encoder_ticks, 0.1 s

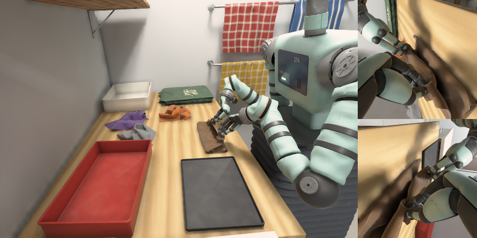R joints -7 -6 -1 144 73 -111 -65, 351 -129 839, 69 4 -73, -7 100 0, 0, tips 12 32 105, 18 40 105, 5 41 106. L joints 33 30 -61 138 28 -88 11, 348 -4 840, 68 4 -73, -7 100 0, 0, tips 13 -37 102, 19 -45 104, 4 -44 104. Torso joints 210. Base. Camera 551 714 1258, -4 -90 -43, -100 7 -5
1966,1975,2038,3684,2875,790,1310,0,12,32,105,18,40,105,5,41,106,2428,2390,1349,3616,2365,1041,2168,0,13,-37,102,19,-45,104,4,-44,104,210,0,0,2048

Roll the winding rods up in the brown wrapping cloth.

1942,1983,2023,3687,2850,830,1284,0,16,62,91,16,22,95,4,30,100,2418,2393,1335,3616,2334,1055,2165,0,15,-57,92,16,-31,98,4,-38,101,209,0,0,2048
